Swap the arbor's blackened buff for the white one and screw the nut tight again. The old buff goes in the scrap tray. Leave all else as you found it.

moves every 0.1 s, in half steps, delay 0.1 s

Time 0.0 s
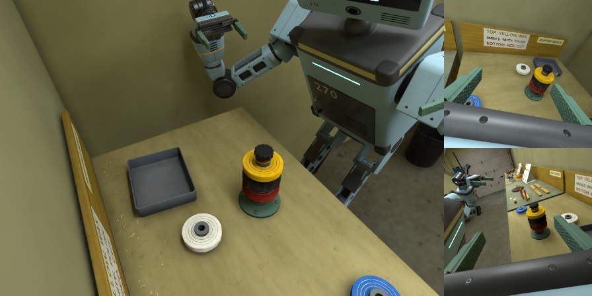C543 R501589460539515409408507461110e497656515 L595586348406531484482498598110e676638341

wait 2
L498500499
L497502497498502499500
L494502498498506499500e491504498
L494502498498508499500e485506496
L490504497496508499500e485508496
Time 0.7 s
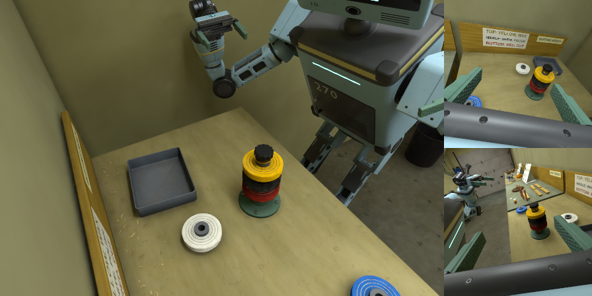C543 R501589460539515409408507461110e498656515 L595586348406531486485499599110e675639341

L487506497494510498500e484508494
L485504496494512498500e479508493
L483506496494514498500e477508494
L478508495493516496500e474508491
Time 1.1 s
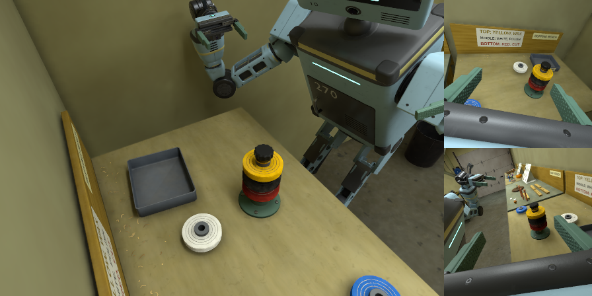C543 R501589460539515409408507461110e498656515 L592587347406532493493503600110e671641339

L474508497491520498500e469508490
L472506500488522498500e466508490
L469508500488524498500e462506489
L465508502487526497500e456506487
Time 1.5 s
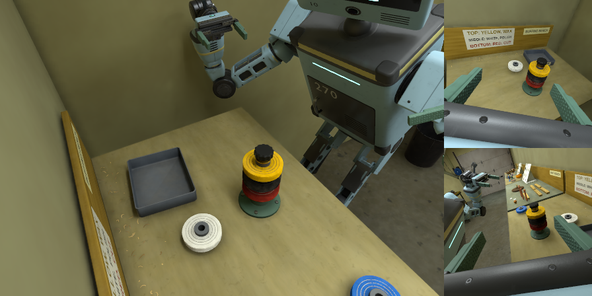C543 R501589460539515409408507461110e497656515 L586589347406533505509511599110e664642337

L459510505486526499500e455504489
L455508510483528499500e453502487
L453508513482532500500e451500488
L450508516479534501500e446496487
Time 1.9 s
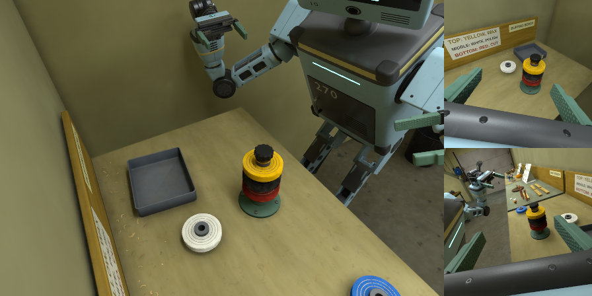C543 R501589460539515409408507461110e497656515 L577591348409536520529522593110e653643334

L447508521479536501500e443492487
L443508525476536501500e442488488
L442508530475538502500
L441508537473540501500
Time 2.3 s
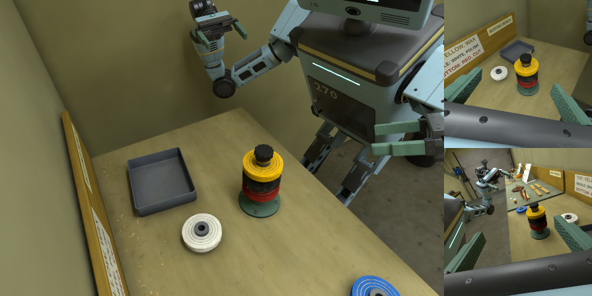C543 R501589460539515409408507461110e497656515 L565592353417540538553537577110e641640332

L440510541472540503500
L442510545469542503500e440470491
L443512547469542503500e444462492
L445510548469542503500e441458496
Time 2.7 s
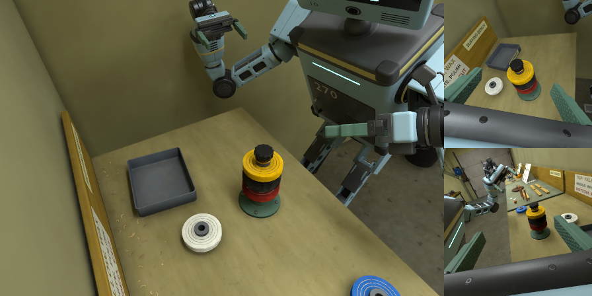C543 R501589460539515409408507461110e497656515 L552594362430549552572551547110e627633330

L448512550467542502500e442456498
L451516550466542500500e443452500
L455518548466542500500e446452502
L459520546467540502500e449450505
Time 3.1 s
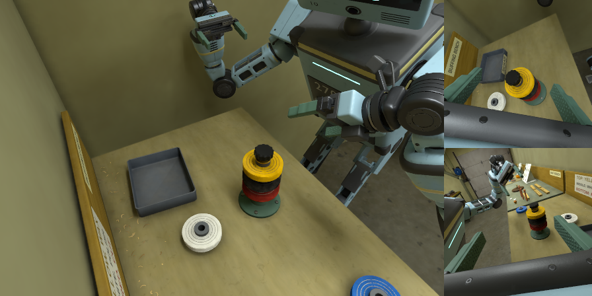C543 R501589460539515409408507461110e497656515 L541598373448562558580559508110e614623330

L461520543466540500500e452446507
L465522539466540500500e457442508
L469522531466538500500e463442511
L474524525467536499500e467442512
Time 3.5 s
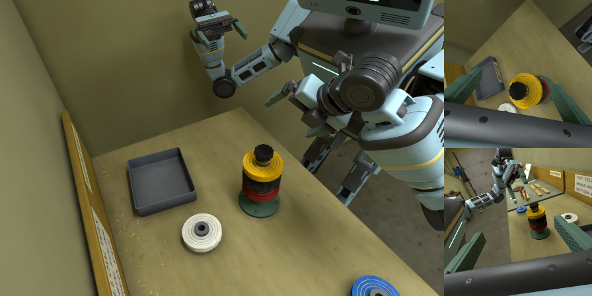C543 R501589460539515409408507461110e497656515 L533602382465577554577557469110e604611332

L475522521468534497500e467440514
L479522513468530497500e472446515
L481520507470528496500e475442518
L483518502471528494500e476446519
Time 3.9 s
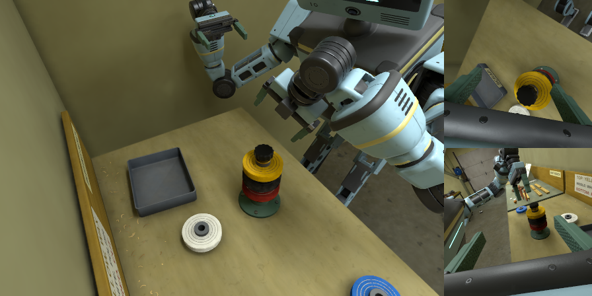C543 R501589460539515409408507461110e497656515 L528607386479589541566544439110e598599336

L485516496473526495500e480446517
L488516490474522494500e488450518
L490508487475520495500e486450520
L493510484477518494500e490458518
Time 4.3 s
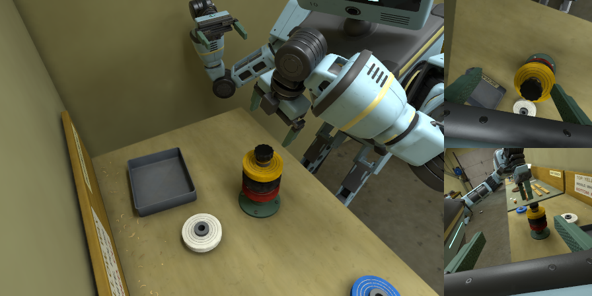C543 R501589460539515409408507461110e498656515 L525611385489596525554527421110e594588340

L494506482478516495500e493458518
L494504482481514495500e494466516
L497500482484512494500e494468516
L497500482484510494500e496472515
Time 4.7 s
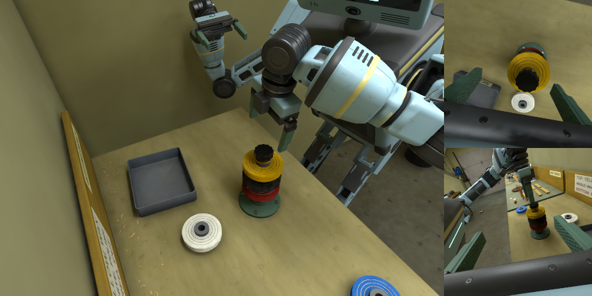C543 R501589460539515409408507461110e497656515 L524612381495599511545512412110e593580343

L498498483487508494500e497476513
L499498486490508497500e500480510
L499500489491506498500e498484509
L499498492494504498500e499486507
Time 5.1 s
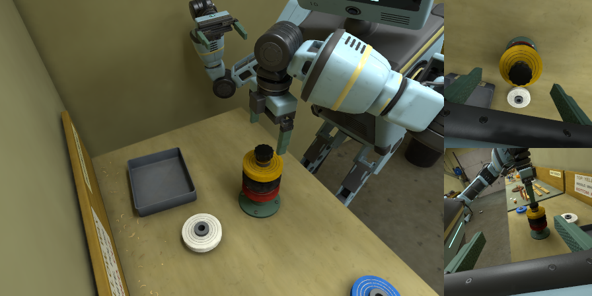C543 R501589460539515409408507461110e497656515 L523612377499600502539503408110e593575346

L499498494
hold
hold
hold
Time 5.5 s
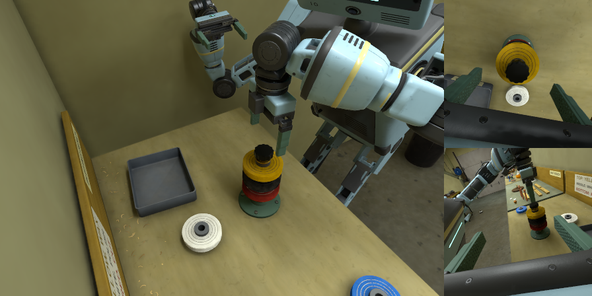C543 R501589460539515409408507461110e497656515 L523612376500600501538501408110e593574346

L500504500497504500500
L498512499497510500500
L496526499500520500500
L496534499501528498482
L496538499500532500500
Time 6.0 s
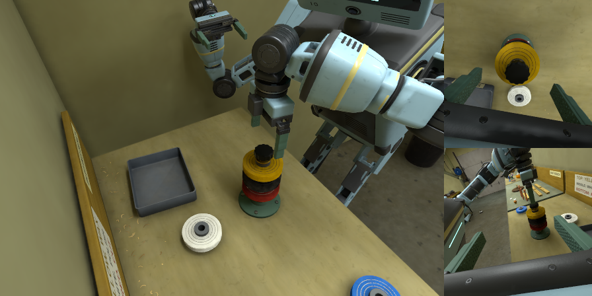C543 R501589460539515409408507461110e497656515 L523616376500600500528500404110e592577345

L497538500500534500464
L499538502500532500500
L500534500500528500484
L500524500500522500500
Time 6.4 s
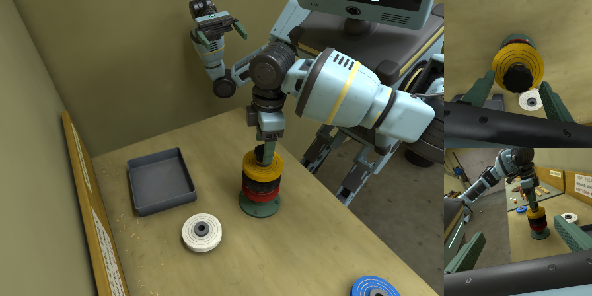C543 R501589460539515409408507461110e497656515 L522624376500600500504500400063e591582344

L500516500500514500500
L500508500500506500500
hold
hold
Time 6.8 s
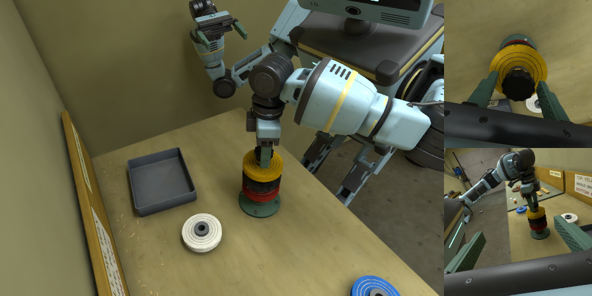C543 R501589460539515409408507461110e497656515 L522627376500600500495500400062e591584343

L500500500500500500472
hold
hold
hold
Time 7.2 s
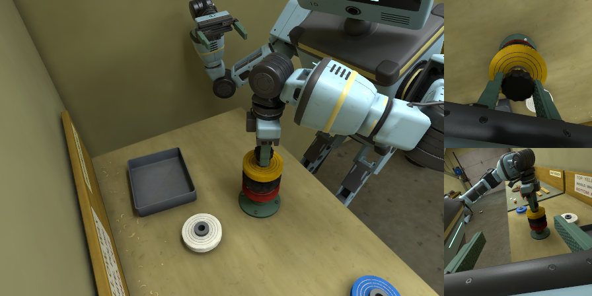C543 R501589460539515409408507461110e497656515 L522627376500600500495500400045e591584343

hold
hold
L500498500500454500500
L500498500500408500500e505482504
L500498500502388501500
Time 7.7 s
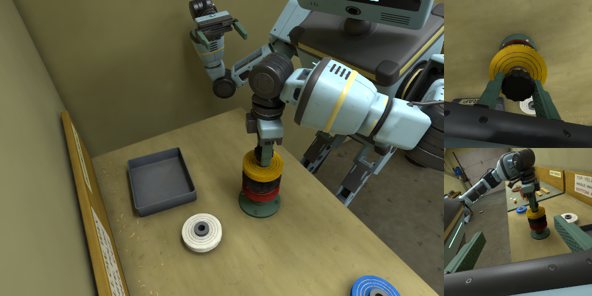C543 R501589460539515409408507461110e497656515 L522627376500600500528500404045e592582344

L500498500502388501500
L499498502502388501500e505482504
L499498502500388503500
L499498502500386503500
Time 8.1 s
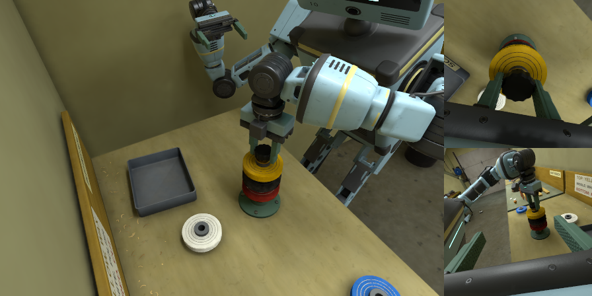C543 R501589460539515409408507461110e497656515 L522627376501600500590499456045e592578345

L499498502500388503500e507482504
L499498502500388503500
L499498502500388503500
L499498502500388503500e508476506
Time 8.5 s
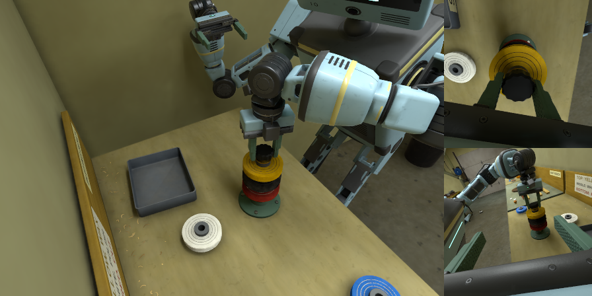C543 R501589460539515409408507461110e497656515 L523627376501600500593499537045e593575346

L499498502499386504500
L499498502499386504500
L499498502499388504500
L497498500497388503500e505474512
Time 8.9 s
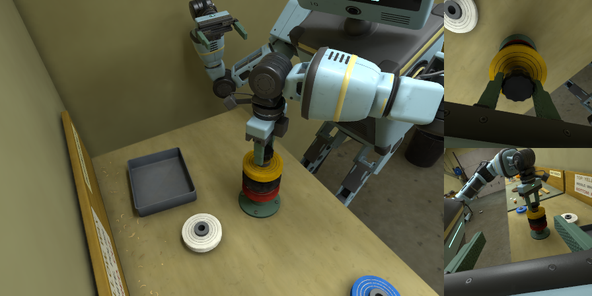C543 R501589460539515409408507461110e498656515 L523626376501600501534499594045e594571347

L497498500499388502500
L497498500499388502500
L497498500499388502500e504470517
L497498500499388502500
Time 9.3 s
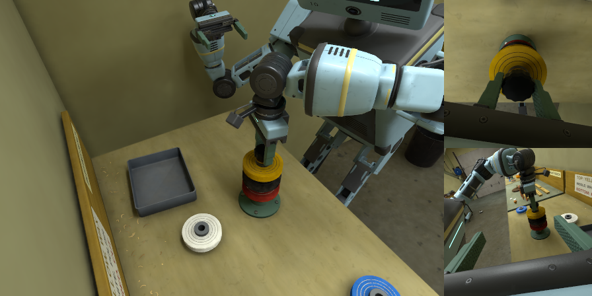C543 R501589460539515409408507461110e497656515 L523626376501600501454499589045e595565350

L497498500499386502500
L497498500499386502500
L497498500499388502500e504468524
L497498500499388502500
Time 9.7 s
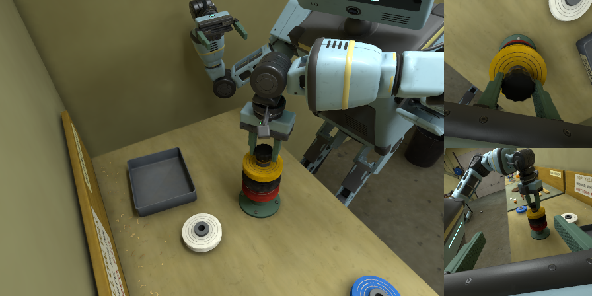C543 R501589460539515409408507461110e497656515 L523626376500600501403500525045e596560354

L499498502499388502500
L499498502499388502500
L499498502499396502500e501470530
L499498502499434502500
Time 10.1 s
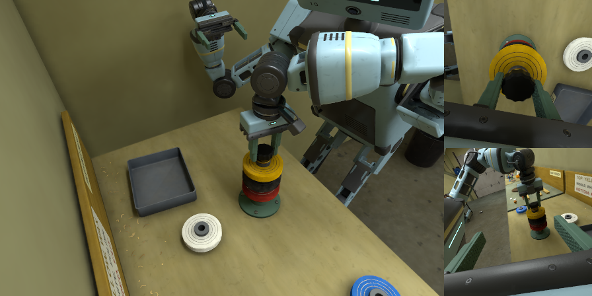C543 R501589460539515409408507461110e498656515 L522626376501600500416501446045e596554359

L499498502499476502500
hold
hold
L499498502499500502511
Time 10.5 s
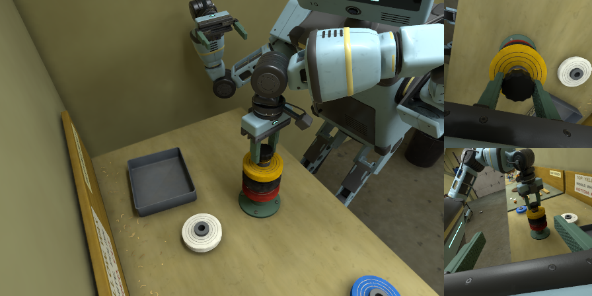C543 R501589460539515409408507461110e498656515 L522626376501600500422501437045e596553360

hold
hold
hold
L501500498500526500500e501518480
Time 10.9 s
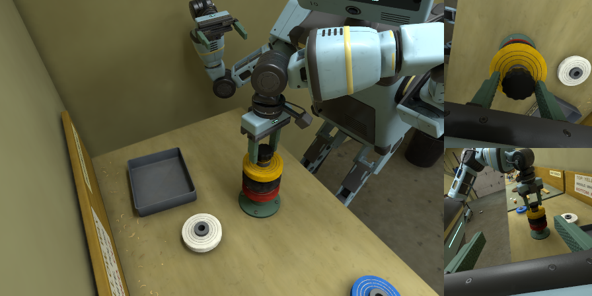C543 R501589460539515409408507461110e498656515 L522626377500600500422500437056e596553361

L500502500501570498500e498558446
L500502497500600500500e496572439
L499502494500610500500
L501500498498612499500
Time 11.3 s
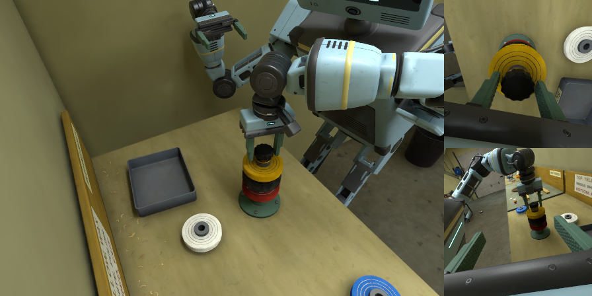C543 R501589460539516409408507461110e497656515 L522626376500600500400500497056e595564351

L500500503498612499500
L499500502498612499500
L500500500500612500500
L501500498500612500500
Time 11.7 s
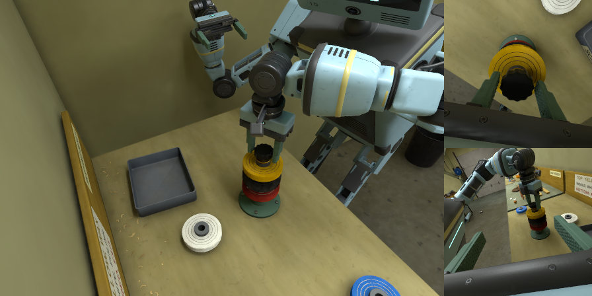C543 R501589460539515409408507461110e497656515 L522626376500600500431500572056e594570348

L501500498500612500500e499516492
L500500500498612499500
L499500502498612499500
L499502502500612500500
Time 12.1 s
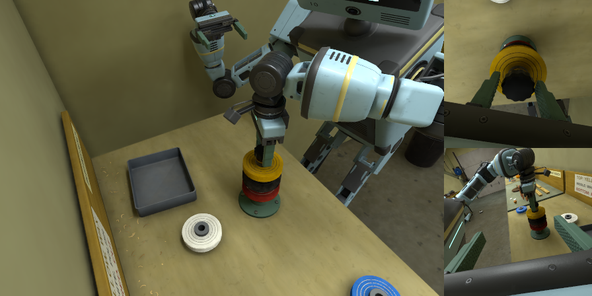C543 R501589460539515409408507461110e497656515 L522626376500600500507500600056e593574346

L500502500500610500500e501508496
L501500498500608500500
L500498500500610500500
L500500500498612499500e495516496
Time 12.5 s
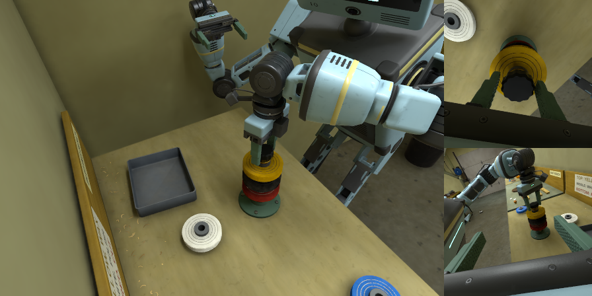C543 R501589460539515409408507461110e497656515 L522626376500600500578500563056e593577345

L500502500498612499500
L500500500498612499500
L500500500500612500500
L500500500500612500500e498512496
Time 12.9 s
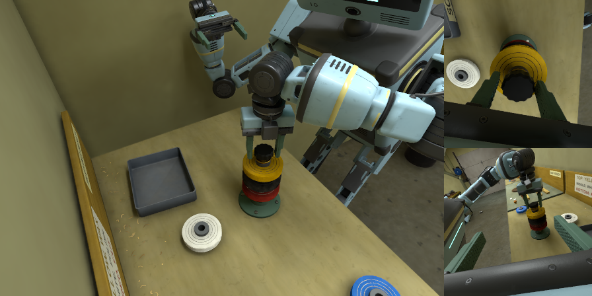C543 R501589460539515409408507461110e497656515 L522626376500600500599500485056e592581344

L500500500498612499500
L500500500498612499500
L500502500498612499500
L500500500500592500500
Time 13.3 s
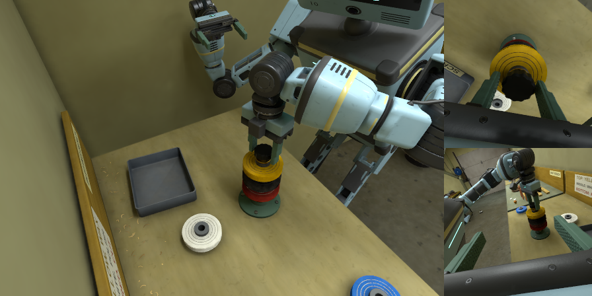C543 R501589460539515409408507461110e498656515 L522626376500600500555500416056e591584343

L500500500500548500500
hold
hold
L500500500500500500478
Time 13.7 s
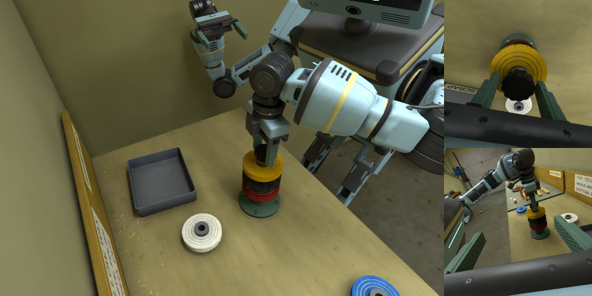C543 R501589460539515409408507461110e498656515 L522626376500600500536500407056e591585343

hold
hold
hold
L500500500500478500500e500490503
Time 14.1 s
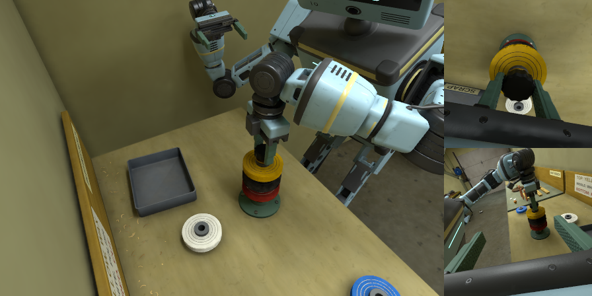C543 R501589460539515409408507461110e498656515 L522626376500600500536500407044e591585343

L500500500500434500500
L500500500502402501500
L500500500502390501500e503486503
L499500502502388501500
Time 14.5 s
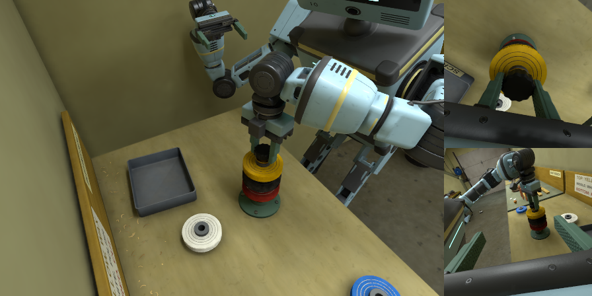C543 R501589460539515409408507461110e497656515 L522626376500600499584499445044e591582344

L499500502502386501500
L499500502502388501500e505482504
L499500502502388504500
L499500502500388503500
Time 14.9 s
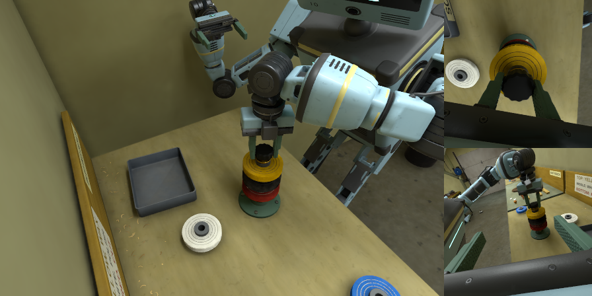C543 R501589460539515409408507461110e497656515 L523626376501600500597499525044e592579345

L499500502500388503500e507482504
L499500502500388503500
L499500502500388503500
L499500502500388503500e509478505
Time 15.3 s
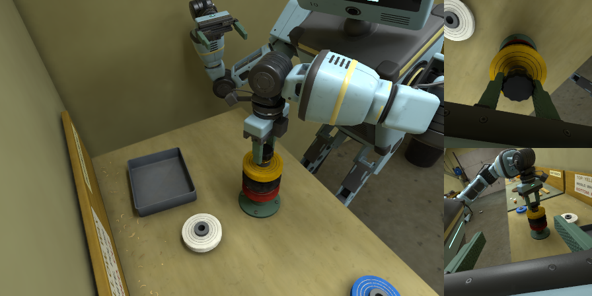C543 R501589460539515409408507461110e497656515 L523626376501600500546499589044e593575346

L497500500500388503500
L497500500499388502500
L497498500499386502500
L497498500499386502500e505474512
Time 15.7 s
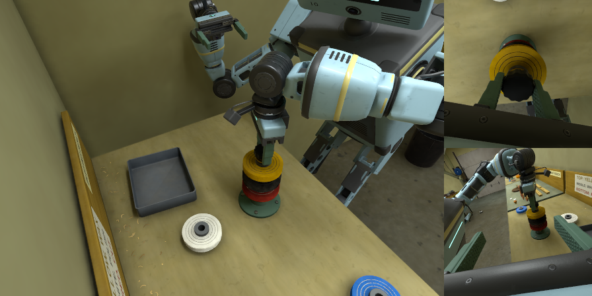C543 R501589460539515409408507461110e497656515 L523626376501600501465500594044e594571347

L497498500499388502500
L497498500499388502500
L497498500499388502500e506472515
L497498500499388502500
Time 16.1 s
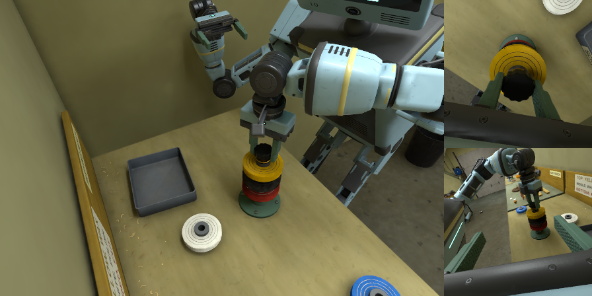C543 R501589460539515409408507461110e497656515 L523626376500600500407500537044e595565350

L497498500499388502500
L499498502500388500500
L499498502502386501500e503470521
L500498500500408503500
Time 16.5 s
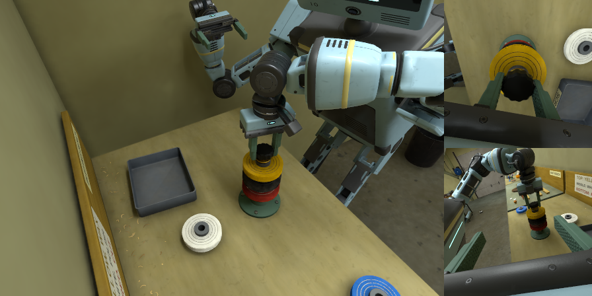C543 R501589460539515409408507461110e497656515 L523626376500600500411501455044e596560354

L500498500499452502500
hold
hold
L499498502499500502512
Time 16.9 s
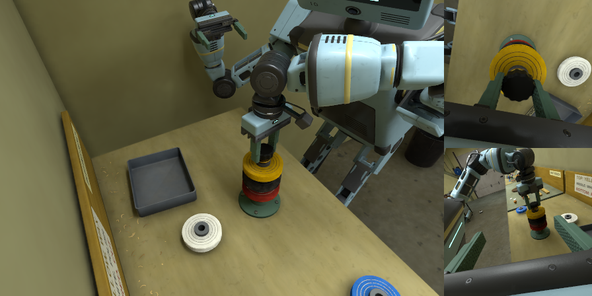C543 R501589460539515409408507461110e497656515 L522626376501600500422500437044e596558355

hold
hold
hold
L500502497500506500500
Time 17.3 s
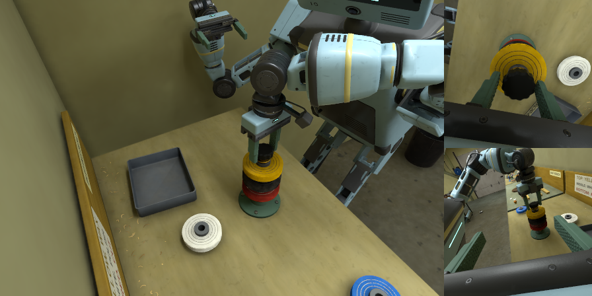C543 R501589460539515409408507461110e497656515 L522626377500600500422500437056e596558355

L501502498500542500500e498528477
L500500500500584500500
L500500497500608500500
L498500499498612499500
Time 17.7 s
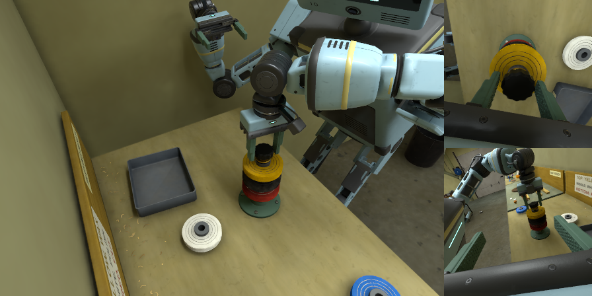C543 R501589460539515409408507461110e497656515 L522626376500600500401500485056e595564351

L500500500498612499500
L500500500498612499500
L500502500500612500500
L500502500500612500500e498518490
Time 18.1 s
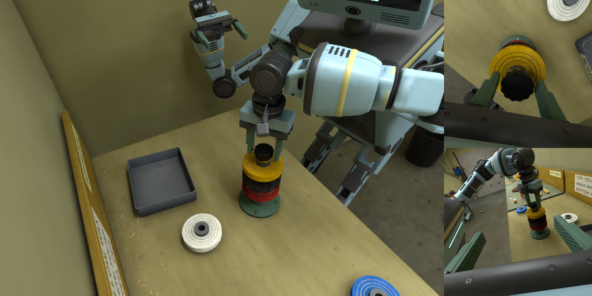C543 R501589460539515409408507461110e497656515 L522626376500600500423500563056e594570347

L500500500498612499500
L502500501498612499500
L500500500500612500500
L500500500500612500500e497516495
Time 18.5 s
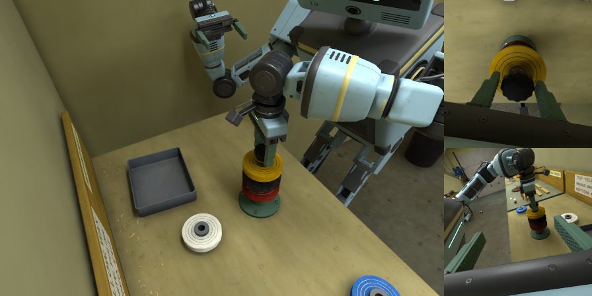C543 R501589460539515409408507461110e498656515 L522626376500600500495500600056e593574346

L500500500498610499500e498506499
L500500500498608499500
L499500502500610500500
L500502500500610500500e497516495
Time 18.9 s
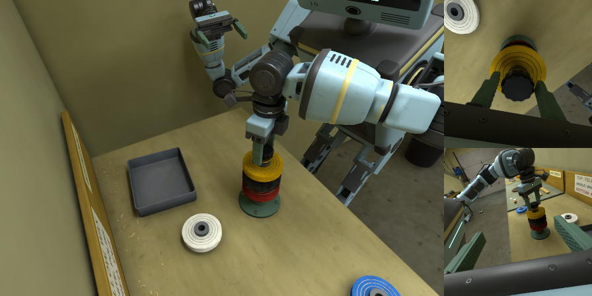C543 R501589460539515409408507461110e497656515 L522626376500600500569500572056e593577345

L500500500498612499500
L501500498498612499500
L500500500500612500500
L500500500500614500500e498514496
